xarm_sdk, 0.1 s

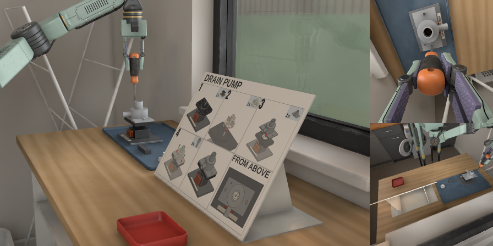R 777 86 250, 0 -1 -100, -89 45 0, 31. Base. Camera -21 -1272 403, 58 78 -22, 80 -60 0
arm.set_servo_cartesian([777.3, 85.7, 249.9, -179.8, -0.3, -116.9])
arm.set_gripper_position(217)
base.move(0.0, 0.0, 0.0)

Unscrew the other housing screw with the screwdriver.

arm.set_servo_cartesian([776.5, 86.3, 250.9, -179.8, 0.2, -144.4])
arm.set_gripper_position(2)
